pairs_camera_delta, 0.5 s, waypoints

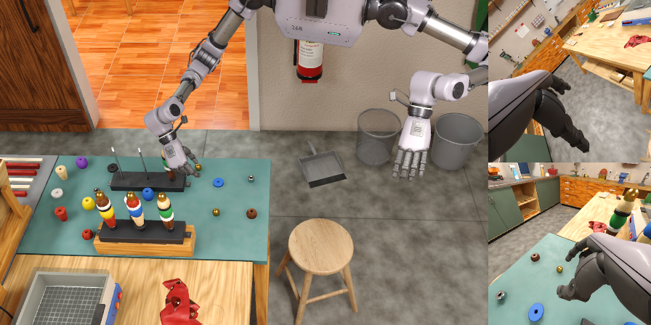R -174 22 1764, 53 49 70, 10 78 -62, 33, tips 15 13 124, 23 79 126, 5 44 74, -11 40 66, -27 38 60. L 449 -6 1405, 5 68 73, 34 -70 63, 96, tips 15 12 123, 26 -105 124, 5 -106 125, -16 -106 122, -40 -102 103. Base. Camera 1482, -5 -68 -73

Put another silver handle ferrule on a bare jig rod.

R: position x=+144 y=-3 z=+134 rotation rx=+1.4 ry=+20.6 rz=+22.1 grip=+1 thumb thumb_x=+0 thumb_y=+0 thumb_z=+0 index index_x=+0 index_y=+0 index_z=+0 middle middle_x=+0 middle_y=+0 middle_z=-1 ring ring_x=+0 ring_y=+0 ring_z=+0 little little_x=+0 little_y=+0 little_z=+0 | L: position x=+0 y=+0 z=+0 | base forward=+0 left=+0 turn_left=+0.0
